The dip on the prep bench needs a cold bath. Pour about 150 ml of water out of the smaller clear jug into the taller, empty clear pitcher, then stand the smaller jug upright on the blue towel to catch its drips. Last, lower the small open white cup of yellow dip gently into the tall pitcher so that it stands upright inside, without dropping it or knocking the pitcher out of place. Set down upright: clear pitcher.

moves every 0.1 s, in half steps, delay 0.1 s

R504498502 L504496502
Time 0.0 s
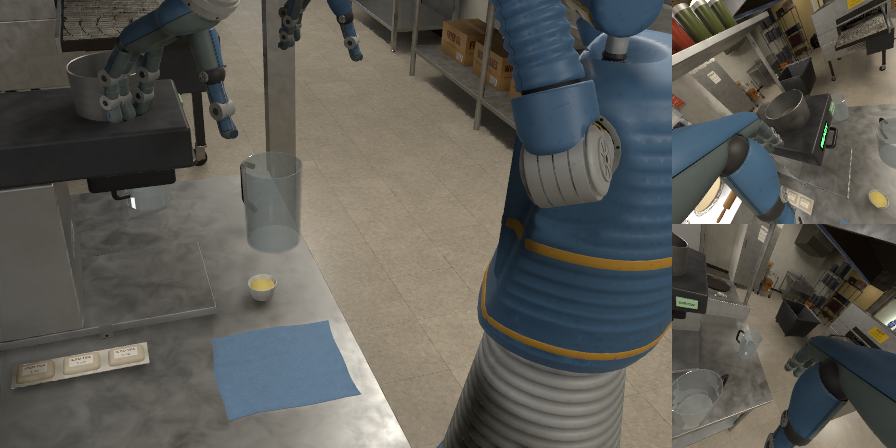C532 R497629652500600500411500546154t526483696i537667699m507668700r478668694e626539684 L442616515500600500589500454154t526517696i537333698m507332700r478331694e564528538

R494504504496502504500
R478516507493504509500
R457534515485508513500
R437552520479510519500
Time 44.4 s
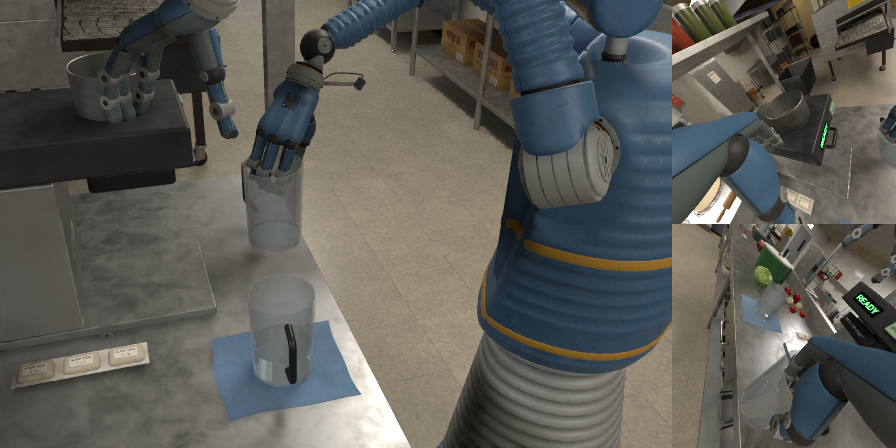C532 R477699618484599507462500407053t526533697i537611699m508615700r478607694e583595696 L442616515500600500589500454154t526517696i537333698m507332700r478331694e564529539

R504528500
R504528500e490536503
R504528500t500502500
R504528500
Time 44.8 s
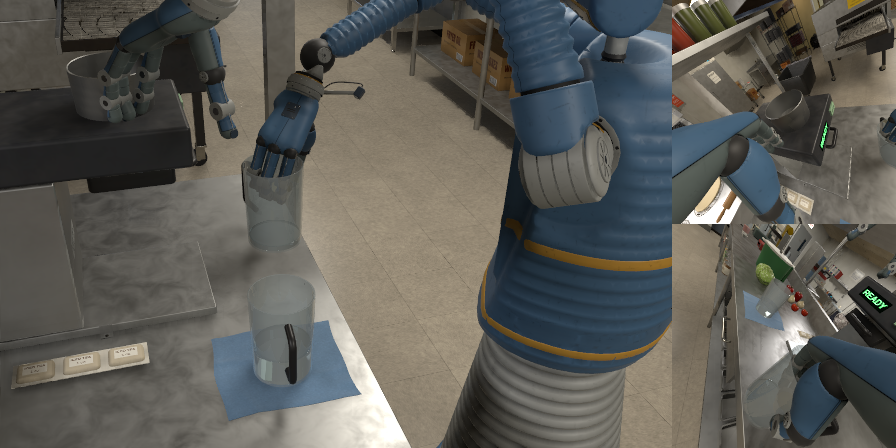C532 R477706617484599507462500407053t526534697i537611699m508614700r478607694e582599696 L442616515500600500589500454154t526517696i537333698m507332700r478331694e564529539

R502526500m499500500
R502528500
R504528500
R504524500
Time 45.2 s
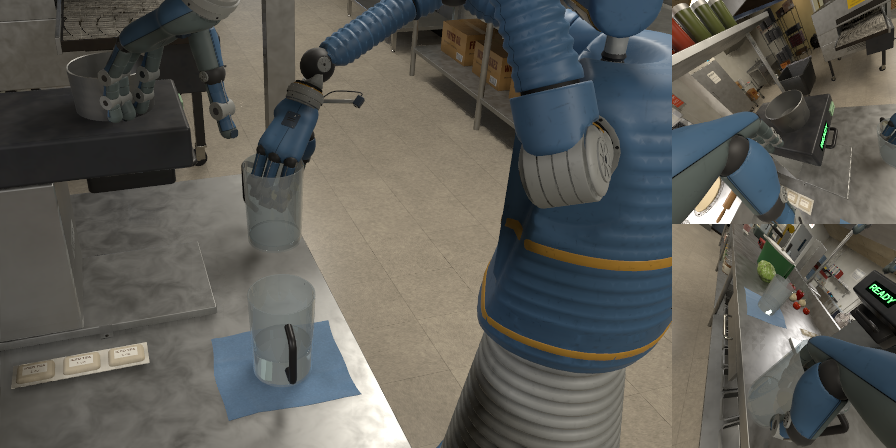C532 R477711617485599507462500407053t526534697i537611699m507615700r478607694e581602696 L442616515500600500589500454154t526517696i537333698m507332700r478331694e564529539

R502516500
R502508500t500501501
hold
hold
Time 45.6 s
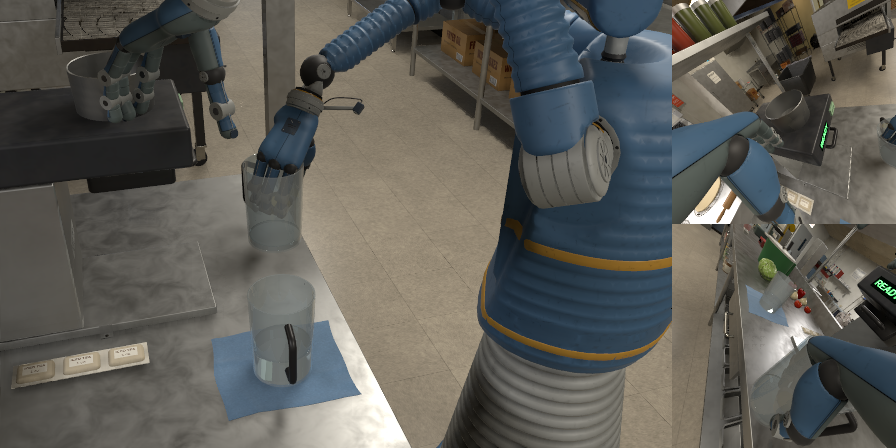C532 R477713617484599507462500407053t526534698i537611699m507615700r478607694e580603696 L442616515500600500589500454154t526517696i537333698m507332700r478331694e564529539

Rt500501500
Rm501500500
Rt500501499
R504500502
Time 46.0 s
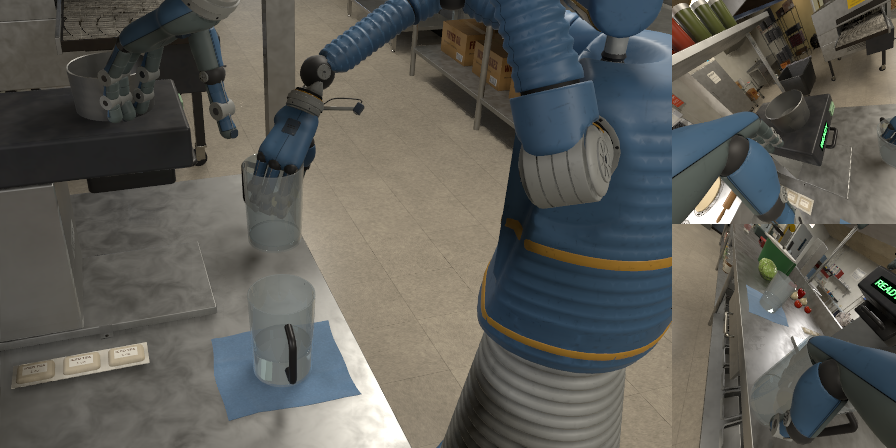C532 R477713617484599507462500407053t526534698i537611699m507615700r478607694e580603696 L442616515500600500589500454154t526517696i537333698m507332700r478331694e564529539

R504504500
R504506500
R502508500
R502508500
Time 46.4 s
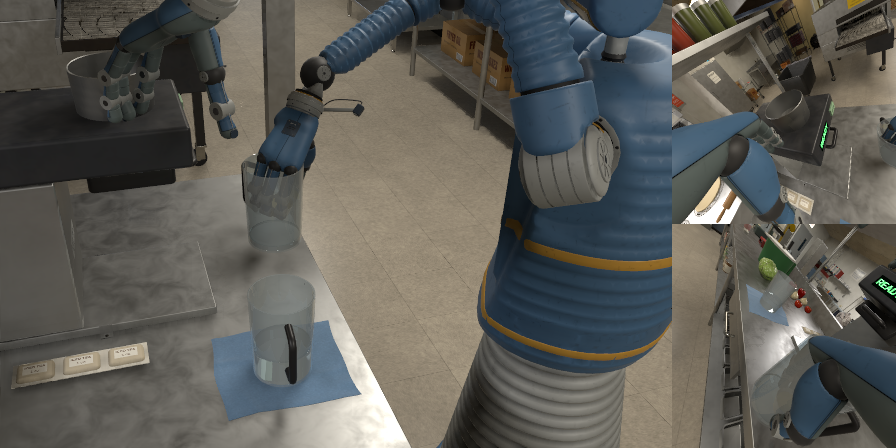C532 R477715617484599506462500408053t526534697i537611699m508615700r478607694e580604696 L442616515500600500589500454154t526517696i537333698m507332700r478331694e564529539

R504510500m499499500
R504508500
R504508500
R504508502
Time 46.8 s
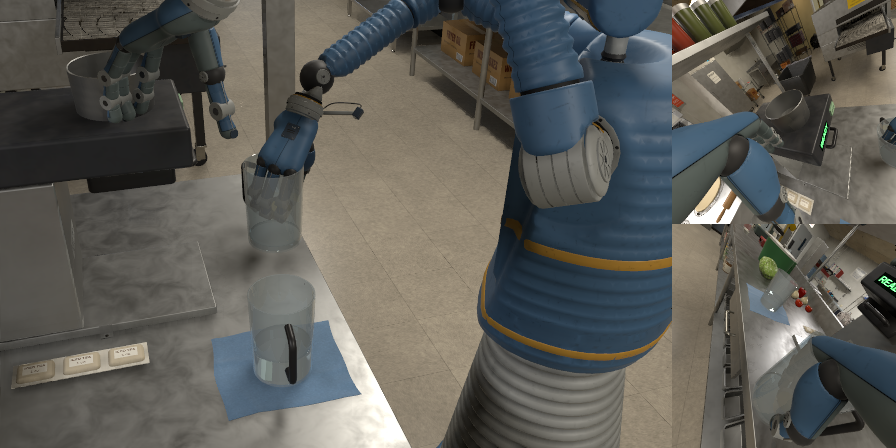C532 R477716617485599506462500408053t526534697i537611699m507615700r478607694e580605695 L442616515500600500589500454154t526517696i537333698m507332700r478331694e564529539

R504510502
R504510502
R504510500
R504510500
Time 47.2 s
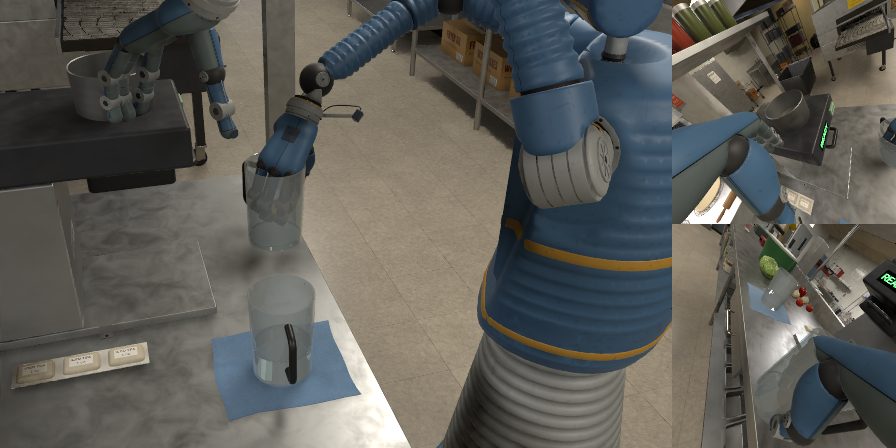C532 R477718617485599506462500408053t526534697i537611699m507615700r478607694e579606695 L442616515500600500589500454154t526517696i537333698m507332700r478331694e564529539

R504496502m501500500
R504494502500500502500
hold
Rm500499499
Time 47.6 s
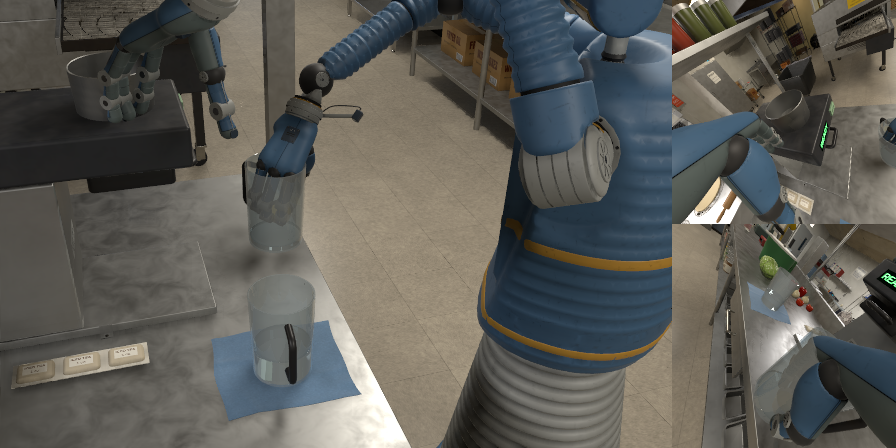C532 R477718617485599506462500408053t526534697i537611699m508615700r478607694e579606695 L442616515500600500589500454154t526517696i537333698m507332700r478331694e564529539

hold
hold
Rt500502500
Rt500499500i500501500m500501500r500501500
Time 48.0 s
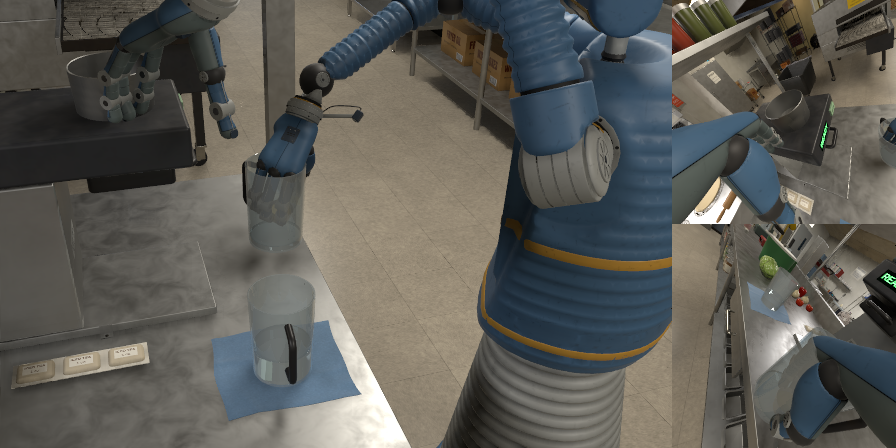C532 R477718617485599506462500408053t526534697i537611699m507615699r478607694e579606695 L442616515500600500589500454154t526517696i537333698m507332700r478331694e564529539

hold
Ri500501500m500501500
Rm500501500
Rt500498500i500502500m500502500r500502500
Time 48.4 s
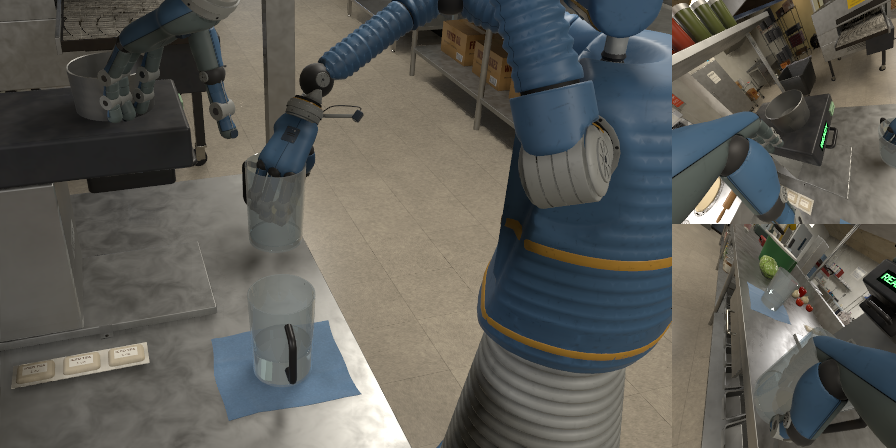C532 R477718617485599506462500408056t526533697i537612700m507617699r478608694e579606695 L442616515500600500589500454154t526517696i537333698m507332700r478331694e564529539

hold
Rt500497500
hold
Rt500497500i500505500m500502500r500507500
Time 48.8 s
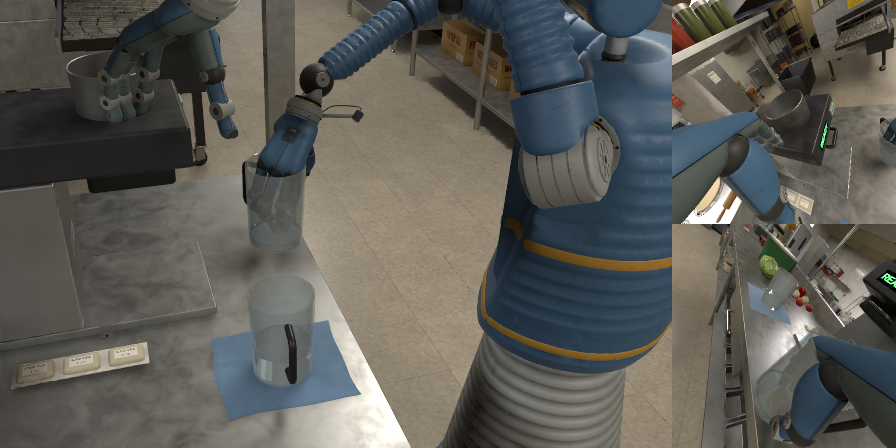C532 R477718617485599507462500408060t526530697i537614700m507618699r478609694e579606695 L442616515500600500589500454154t526517696i537333698m507332700r478331694e564529539

Rt500499500r500509500
Rt501500500i500505500r500511500
Rr499512499
Rr499511499
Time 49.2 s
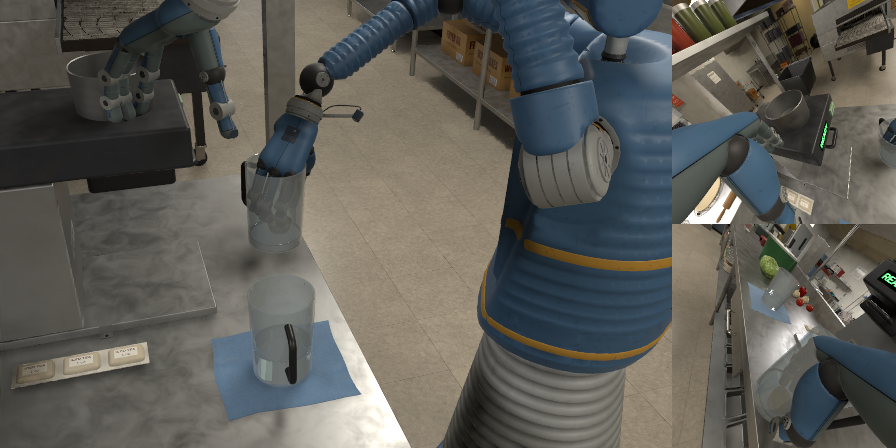C532 R477718617485599507462501407065t526529697i537620700m507620700r479619694e579606695 L442616515500600500589500454154t526517696i537333698m507332700r478331694e564529539

Rr499509499
hold
hold
Rr498501501
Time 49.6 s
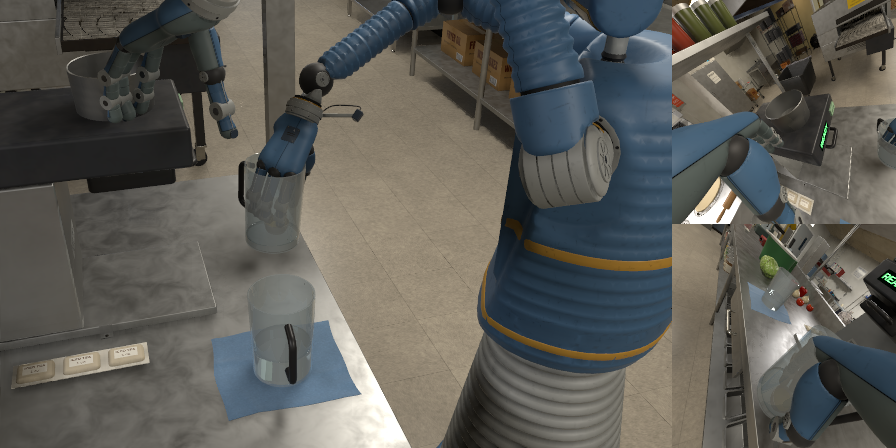C532 R477718617485599507462501407064t526529697i537620700m507620700r479626693e579606695 L442616515500600500589500454154t526517696i537333698m507332700r478331694e564529539

R504492502r499496501
R504480504498500504500t500504500i500498500m500499500r499493501
R506466506t500505500i500497500
R509448507500500506500
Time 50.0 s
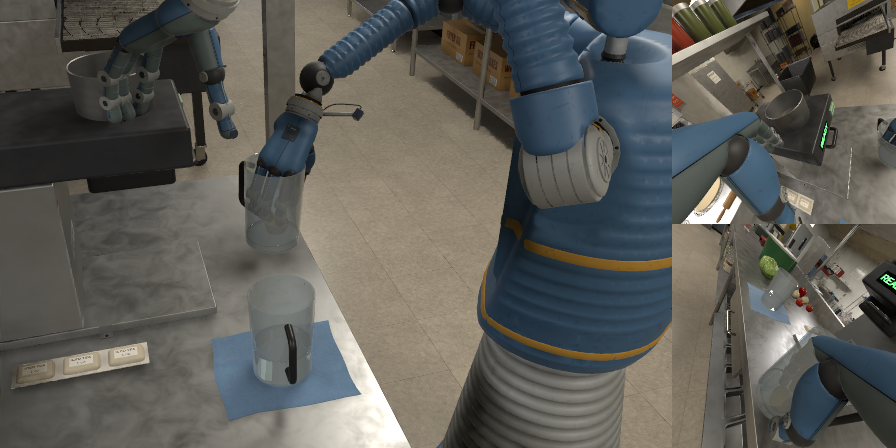C532 R477716618484599506462500408060t527532697i537618700m507619699r478620694e580604696 L442616515500600500589500454154t526517696i537333698m507332700r478331694e564529539

R509434507t500503500i500498500m500498500
R508420503t500498500i500501500m500499500
R506410502i500501500
R504404500
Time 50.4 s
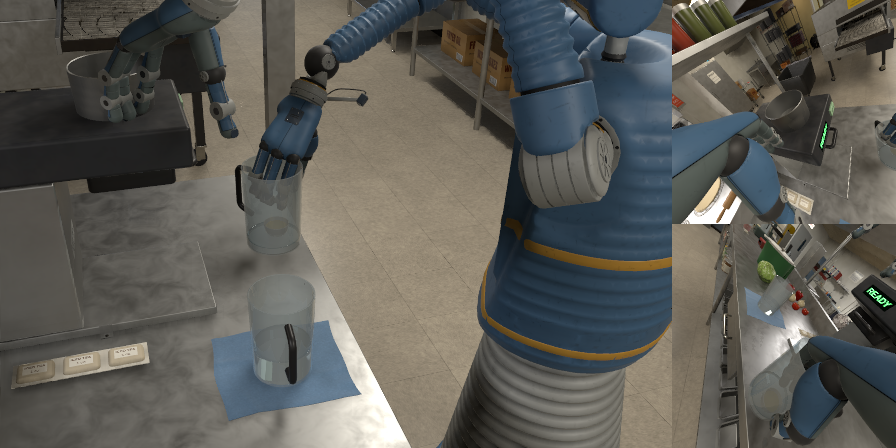C532 R478703618482598507462499408059t527533697i537618700m507618699r478619694e584596697 L442616515500600500589500454154t526517696i537333698m507332700r478331694e564529539

R504404500e512472499
R504402502e510474497
R504404502e510476497
R504402502
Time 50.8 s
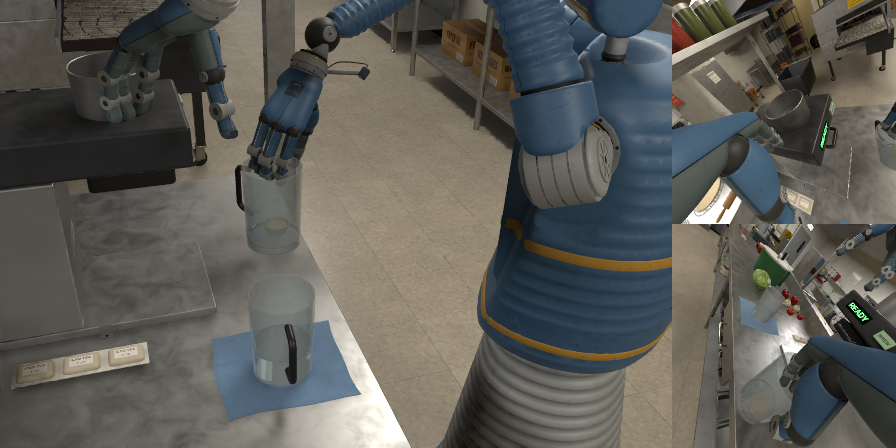C532 R478687619482598507462499407060t526532697i537618700m507618699r478619694e588589697 L442616515500600500589500454154t526517696i537333698m507332700r478331694e564529539

R506404504500502498500t500493500i500507500m500507500r500507500
R513404511498504496500t500485500i500515500m500515500r500515500
R524410523498506494500
R539418542495510490500
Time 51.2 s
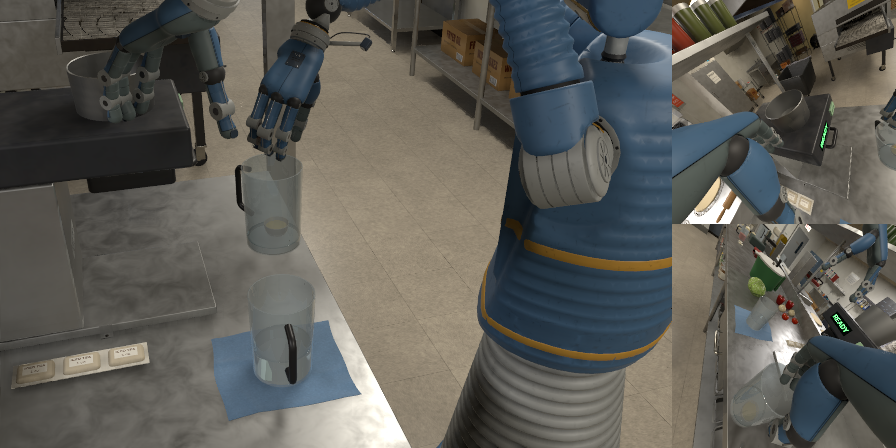C532 R480670620483598506460499408085t526520698i537631700m507631700r478632694e592581697 L442616515500600500589500454154t526517696i537333698m507332700r478331694e564529539

R552428555493512488500
R558436566493514486500
R563442568493514484500e549492537
R560444566493514484500e546494533
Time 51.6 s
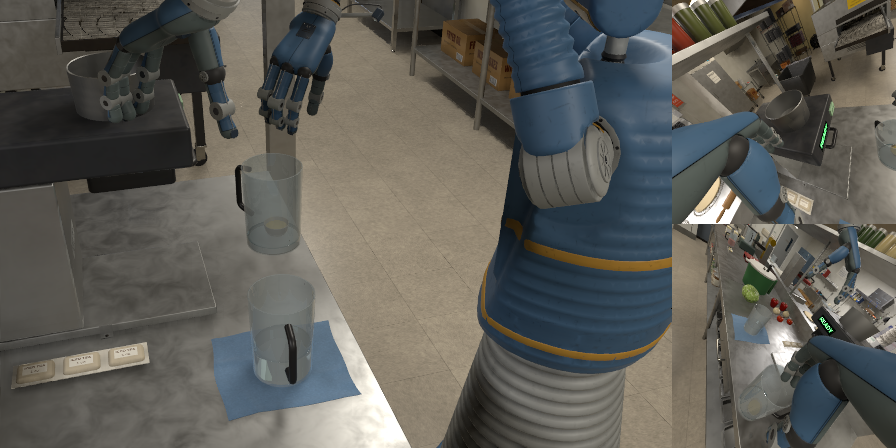C532 R490658632491600503452498412090t526517697i537632700m507633699r478634694e603576704 L442615515500600500589500454154t526517696i537333698m507332700r478331694e564529539

R556450558493514484500e540496527
R545458549495512488500e531496520
R534470536497508490500e517500511
R519482521e500504502
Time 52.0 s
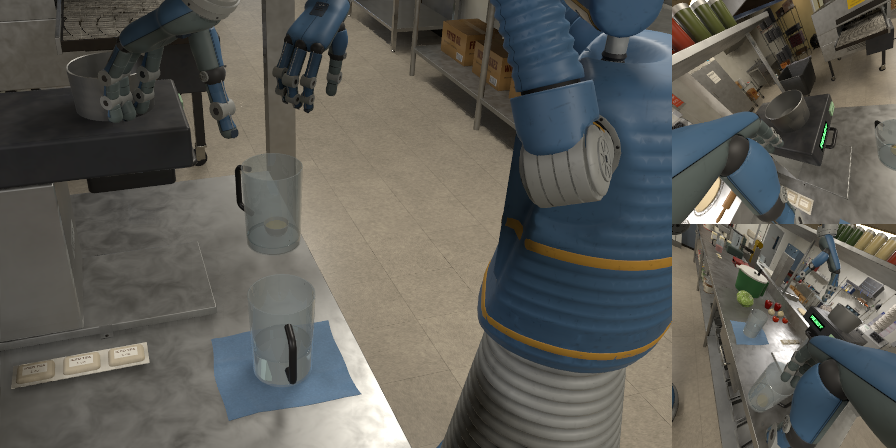C532 R497651639496600500447498415090t526517697i537632700m507633699r478634694e612574709 L442616515500600500589500454154t526517696i537333698m507332700r478331694e564529538

hold
hold
R502500500502500498500
R504498500
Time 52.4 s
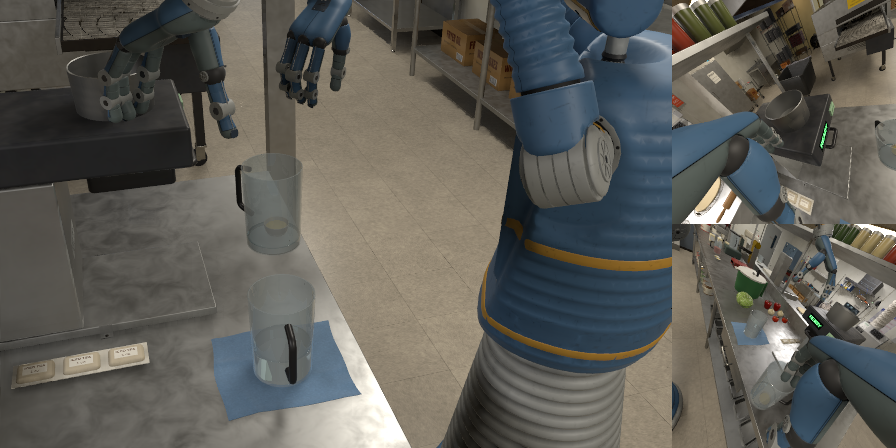C532 R498651640498600500446499416090t526517697i537633700m507633699r478634694e612574709 L442616515500600500589500454154t526517696i537333698m507332700r478331694e564529538

hold
hold
hold
hold
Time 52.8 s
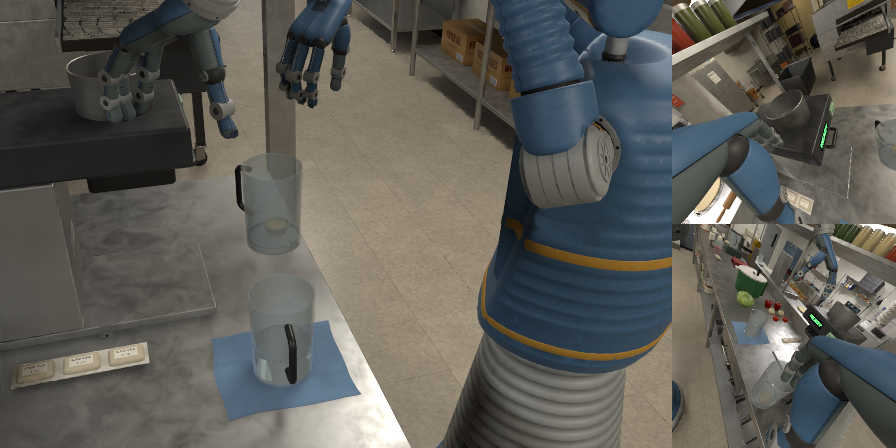C532 R498650640499600500446499416090t526517697i537633700m507633699r478634694e612574709 L442616515500600500589500454154t526517696i537333698m507332700r478331694e564529538

hold
hold
hold
hold
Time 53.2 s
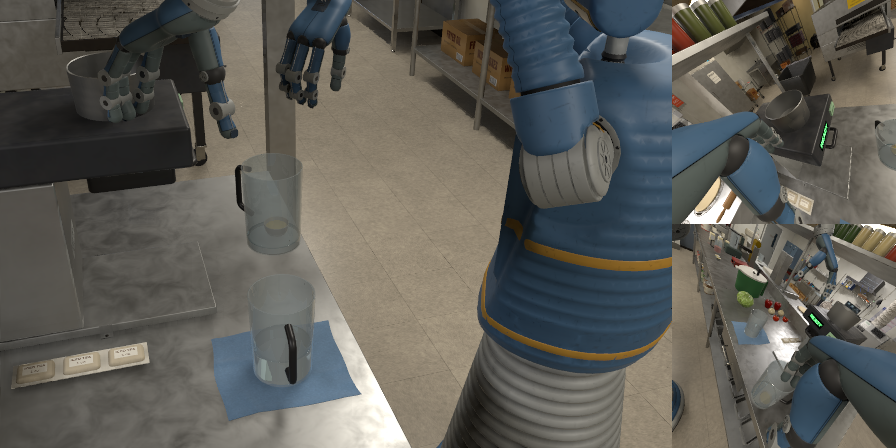C532 R498651640499600500446499416090t526517697i537633700m507633699r478634694e612574709 L442616515500600500589500454154t526517696i537333698m507332700r478331694e564529538

hold
hold
hold
hold
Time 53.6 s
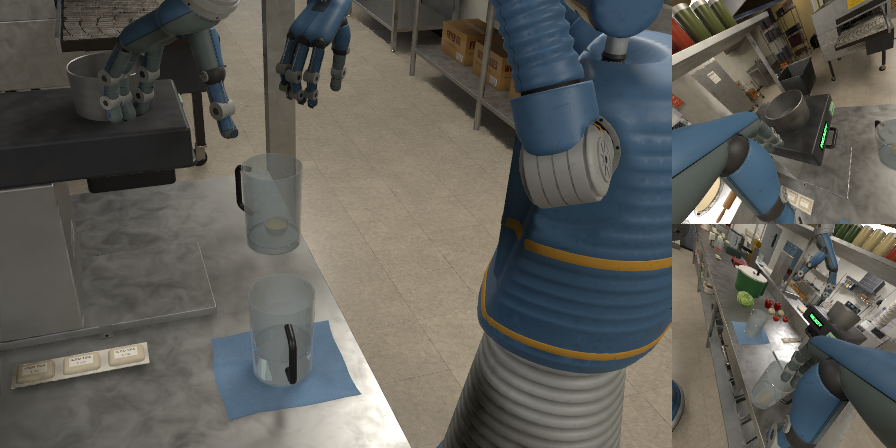C532 R498651640499600500446499416090t526517697i537633700m507633699r478634694e612574709 L442616515500600500589500454154t526517696i537333698m507332700r478331694e564529538

done
